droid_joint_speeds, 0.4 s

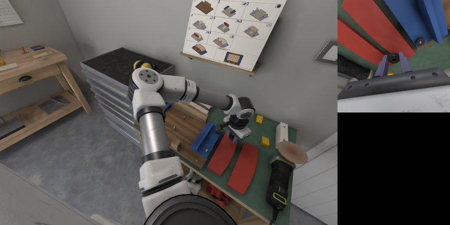R joints -43 107 104 115 86 60 -27, 714 -121 111, 15 -14 -98, 68 73 0, 29. Torso joints 668. Base. Head 22 45. Camera 245 31 662, 66 27 -71, 37 -93 0

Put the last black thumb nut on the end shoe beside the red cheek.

[-0.61, 0.06, 0.03, 0.50, 0.11, -0.14, 0.18, 1.00, 0.000, 0.000, 0.000, 0.000, 0.00, 0.00]
